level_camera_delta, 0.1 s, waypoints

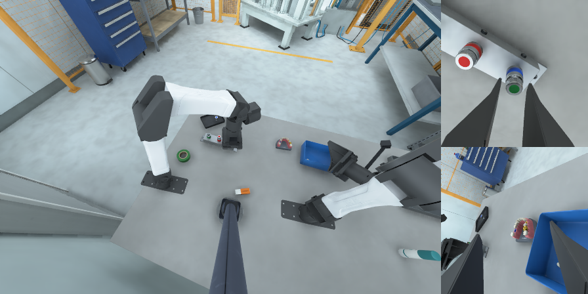R 454 499 319, -50 27 82, 70 69 20, 75. L 46 563 396, -1 100 0, 100 1 1, 29. Camera 1481, 0 85 53, 100 0 0

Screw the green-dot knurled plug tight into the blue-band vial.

R500500500500500500500 L499500500500499500500
